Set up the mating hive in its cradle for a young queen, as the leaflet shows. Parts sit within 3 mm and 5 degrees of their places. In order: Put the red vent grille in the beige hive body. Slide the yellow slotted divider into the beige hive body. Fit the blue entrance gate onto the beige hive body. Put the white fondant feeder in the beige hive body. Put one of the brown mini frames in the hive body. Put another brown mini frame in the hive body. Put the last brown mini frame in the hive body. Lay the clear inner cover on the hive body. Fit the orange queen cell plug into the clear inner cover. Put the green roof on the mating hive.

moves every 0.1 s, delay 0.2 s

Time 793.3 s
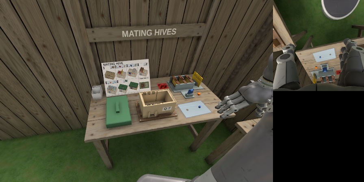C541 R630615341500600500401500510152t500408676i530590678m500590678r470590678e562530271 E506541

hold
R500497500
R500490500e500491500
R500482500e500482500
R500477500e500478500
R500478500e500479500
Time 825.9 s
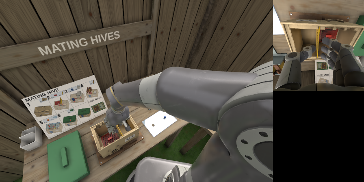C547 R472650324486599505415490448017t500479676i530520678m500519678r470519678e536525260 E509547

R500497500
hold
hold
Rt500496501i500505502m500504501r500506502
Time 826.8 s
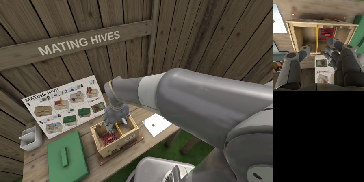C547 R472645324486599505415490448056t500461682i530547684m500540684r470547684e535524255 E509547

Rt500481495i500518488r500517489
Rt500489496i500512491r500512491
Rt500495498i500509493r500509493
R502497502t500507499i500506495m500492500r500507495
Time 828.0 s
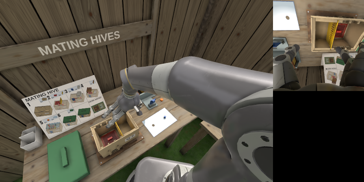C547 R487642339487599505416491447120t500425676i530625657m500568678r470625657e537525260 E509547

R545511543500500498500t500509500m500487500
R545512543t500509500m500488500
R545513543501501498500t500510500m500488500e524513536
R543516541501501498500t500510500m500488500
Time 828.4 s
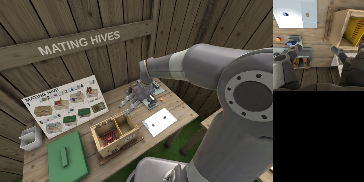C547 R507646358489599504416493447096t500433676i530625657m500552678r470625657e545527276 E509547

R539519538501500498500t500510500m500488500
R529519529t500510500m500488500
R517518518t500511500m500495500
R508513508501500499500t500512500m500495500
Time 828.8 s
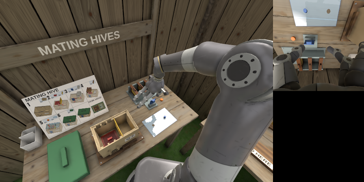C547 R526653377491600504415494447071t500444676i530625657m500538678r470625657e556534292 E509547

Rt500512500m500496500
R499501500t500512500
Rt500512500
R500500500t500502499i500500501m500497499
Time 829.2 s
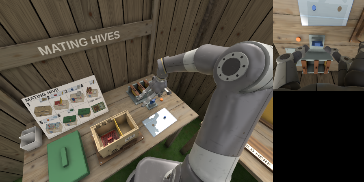C547 R531658382492600504415495447050t500456676i530625657m500530678r470625657e559537298 E509547

Rt500504499i500496504m500491498r500497503
Rt500501500i500500501m500499500r500499500
R500503500t500506499i500498502m500496499r500499501
R500509501t500504500i500501498m500505501r500501499
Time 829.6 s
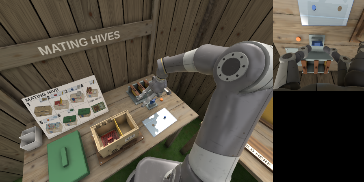C547 R531658382492600504415496447038t500464676i530624657m500525677r470624657e558537298 E509547

R500517501t500502500i500501499m500499500
R500523501500501500500t500502500i500503497m500504501r500503497
R500522500i500505496m500503501
R500515500r500503497
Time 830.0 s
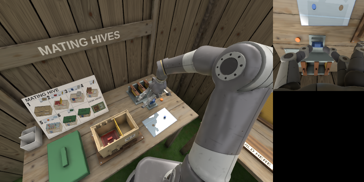C547 R531662382492600504415496447033t500468675i530621660m500525677r470622659e559538300 E509547

R500508500i500502498
R500503500r500504496
hold
hold
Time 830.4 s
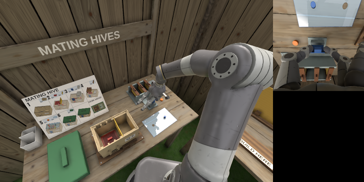C547 R531670382492600504415495448035t500470675i530625657m500527678r470622660e560541304 E509547

Rt500503501m500496500r500503497
Rt500510501m500495500
Rt500506500m500495500r500503497
Rt500505500m500495500
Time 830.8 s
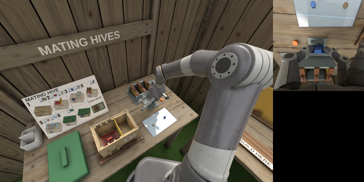C547 R531670382492600504415496448032t500471676i530625657m500526678r470622660e560541304 E509547

Rm500499500
Rt500505499i500498501m500495498r500502498
Rt500508497i500493506m500489496r500499501
Rt500510497i500493506m500485495r500495504
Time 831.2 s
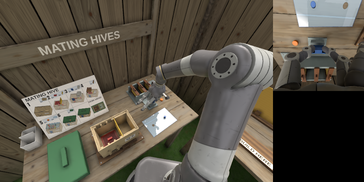C547 R531670382492600504415496448022t500477676i530624657m500522678r470621660e560541304 E509547

Rt500509497i500492506m500486495r500493506
Rt500509497i500492506r500492506e509503501
Ri500492506r500493505e517505502
Ri500492505e519506502
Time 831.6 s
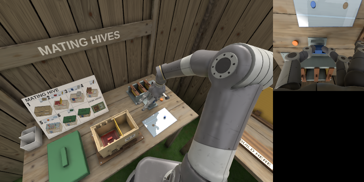C547 R531670382492600504415496448019t500478676i530615664m500520677r470615665e560541304 E509547

Ri500492505r500499501e519507502
Ri500492505e520509502
Ri500492505e521510503
Re521510503
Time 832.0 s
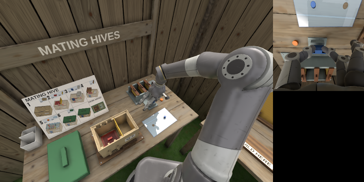C547 R531670382492600504415496448019t500478676i530606671m500520677r470607671e568543305 E509547

Re521511503
Re522513503
Re522514503
Re522515504
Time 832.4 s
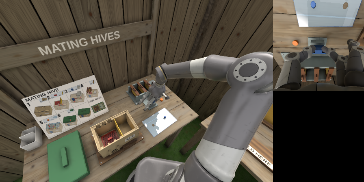C547 R531670382492600504415496448019t500478676i530599675m500520677r470608670e577548306 E509547

Re522517504
Re522518504
Re522519504
Re521521504
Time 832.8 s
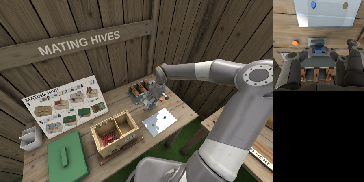C547 R531670382492600504415496448019t500478676i530599675m500520677r470608670e587554308 E509547

Re520522504
R500499500e518521504
R500494500e511511501
R500487500
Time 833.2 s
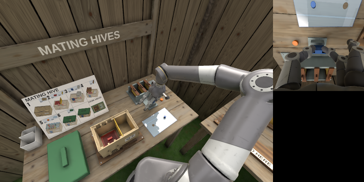C547 R531670382492600504415496448019t500478676i530599675m500520677r470608670e596563309 E509547

R500475500
R498463498
R494454491e494480483
R488450483e493478480
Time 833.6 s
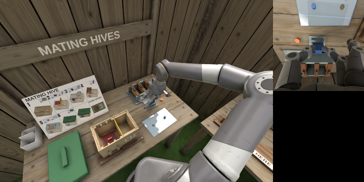C547 R531661382492600505415496448019t500478676i530599675m500520677r470608670e598564308 E509547

R480455473e491476478
R474463465e491477478
R470471459e491481478
R468477456e492484480
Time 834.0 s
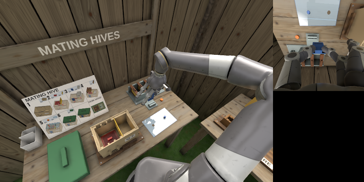C547 R525641373492600505415496448019t500478676i530599675m500520677r470608670e595554299 E509547

R467481454e492486483
R467485454e493488486
R466488453
R466490453498500500500
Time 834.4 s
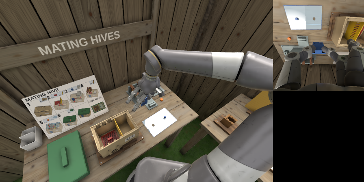C547 R511631353493600505415496448019t500478676i530599675m500520677r470608670e592546289 E509547

R466492452
R465493452e492496500
R465494452e492498506
R465496452
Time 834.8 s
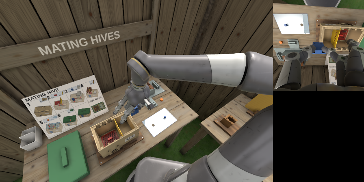C547 R496627332493600505415497448019t500478676i530599675m500520677r470608670e588541285 E509547

R465498452
R465500452
R466505453
R469511457
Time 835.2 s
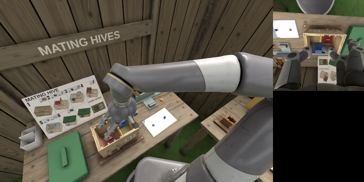C547 R481625311494600504414497448019t500478676i530599675m500520677r470608670e582539286 E509547

R477520468
R486528481e479492497
R494532492e483494497
R498533498e486496499
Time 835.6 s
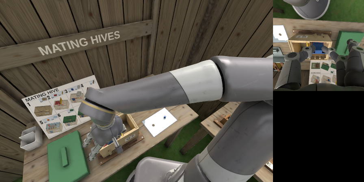C547 R470632295494600504415497448019t500478676i530599675m500520677r470608670e570534286 E509547

R500529500e488497499
R500521501
R500511500
hold
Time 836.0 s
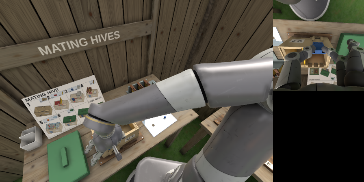C547 R469645294494600504415496448019t500478676i530599675m500520677r470608670e562531283 E509547

hold
hold
R500502501
R500505502501500501500
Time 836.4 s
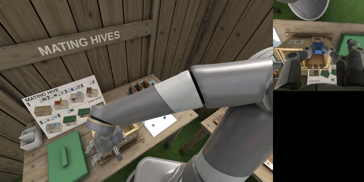C547 R469647294493600504415496448019t500478676i530599675m500520677r470608670e560531283 E509547

R499506502502500501500
R499506502
R500507501501501500500
R500507501
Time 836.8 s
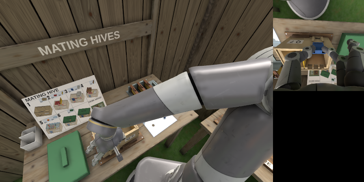C547 R469649295492600505415496448019t500478676i530599675m500520677r470608670e559531283 E509547

R500506500501500500500
R500507500
R500510500
R500513500
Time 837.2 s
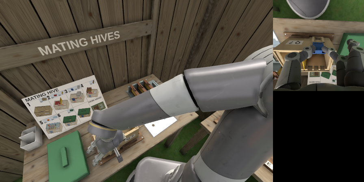C547 R468652295492599507414497449019t500478676i530599675m500520677r470608670e557530282 E509547

R500518500
R500522500
R500521500
R500516500e484498495
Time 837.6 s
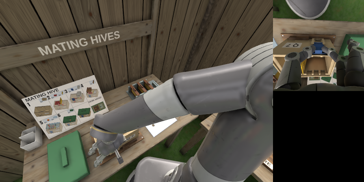C547 R468659295492599507414497449019t500478676i530599675m500520677r470608670e551529280 E509547

R500511500e489499497
R500507500e494500499
Re497499500
R501501500
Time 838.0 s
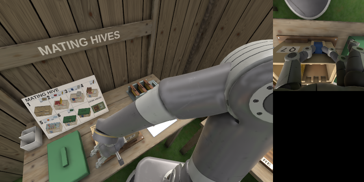C547 R468665295492599506414497449019t500478676i530599675m500520677r470608670e544528278 E509547

hold
hold
R500500500t500507497m500490497
Rt500502499m500497499
Rt500499500m500501500
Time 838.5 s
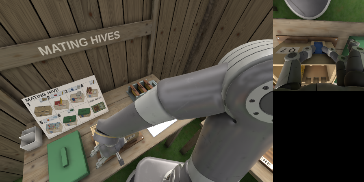C547 R469666295492599507414497449019t500478675i530599675m500521678r470609670e543528278 E509547

Rt500498500m500502500
Rt500497500m500503500
Rt500496500m500504500
Rt500495500i500512492m500504500r500503498
Ri500515491r500511491
Ri500516489
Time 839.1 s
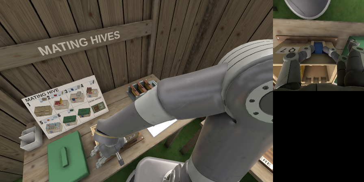C547 R469666295492599507414497449027t500474676i530599675m500525678r470609670e543528278 E509547

Ri500514489r500506495
R500499500i500511491r500512490
R500495500
R501489499i500504497r500509492
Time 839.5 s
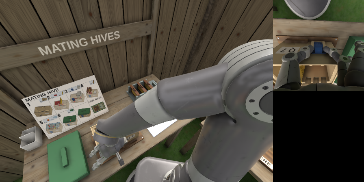C547 R469666295492599507414497449032t500471676i530619662m500527678r470614666e543528278 E509547

R501482498e521502504
R501475498e529506513
R501469499e532507513
R501465499e531507509
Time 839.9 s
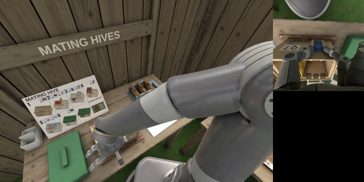C547 R469660294492599507414497448032t500471676i530625657m500527678r470624657e548528279 E509547

R501467498e525507506
R501476499e516505504
R500487500e507502502
R499495500e502500501
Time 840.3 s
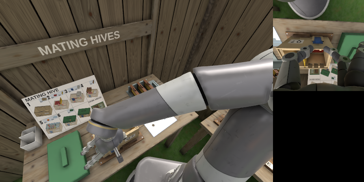C547 R469646294491599507414496448032t500471676i530625657m500527678r470624657e561531283 E509547

Re500499500
hold
hold
B500500503
B500500510
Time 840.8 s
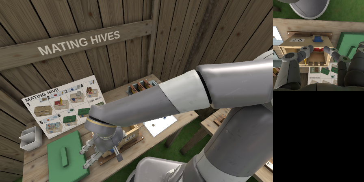C547 R469644294492599507414496449032t500471676i530625657m500527678r470624657e563532284 E509547

B500500521
R500500499 B499500532
B499500542
R500500499 B500500551
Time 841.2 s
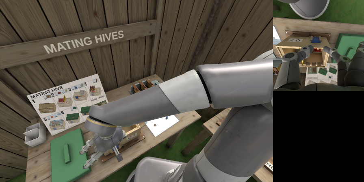C547 R469644294492599506414496449032t500471676i530625657m500527678r470624657e564532283 E509547

B500500558
B500500564
R500500499 B499500570
B499500574
